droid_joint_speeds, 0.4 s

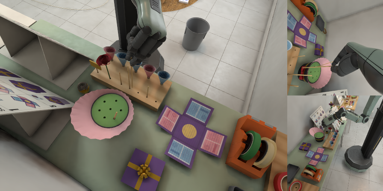R joints -20 7 112 -20 -65 -26, 655 114 1024, 44 -45 -77, 82 56 14, 0, tips 20 45 148, 22 64 150, 8 53 80, -13 50 71. Torso joints 750. Camera 944 165 1369, -46 -2 -89, -11 99 4

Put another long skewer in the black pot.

[0.30, 0.38, -0.23, 0.29, -0.19, -0.26, 1.00, 0.000, 0.000, 0.000, 0.000, 0.000, 0.000, 0.000, 0.000, 0.000, 0.000, 0.000, 0.000, 0.000]
